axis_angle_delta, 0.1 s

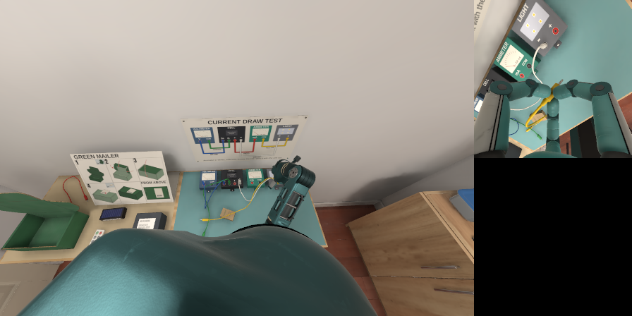R 488 57 168, 9 9 -99, -71 -69 -12, 8, tips 0 -13 136, 8 5 135, -13 8 135. Base. Head 31 54. Camera 92 38 847, 50 30 -81, 52 -85 0

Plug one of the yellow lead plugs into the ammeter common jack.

position: 1.6 5.3 -2.0; rotation: 0.96 0.13 -0.23 12.9; gripper: 0.0; thumb: -0.1 0.9 -0.8; index: -0.2 -0.1 0.0; middle: 1.1 -1.2 -1.2
base: 0.0 0.0 0.0
head: -0.1 0.0
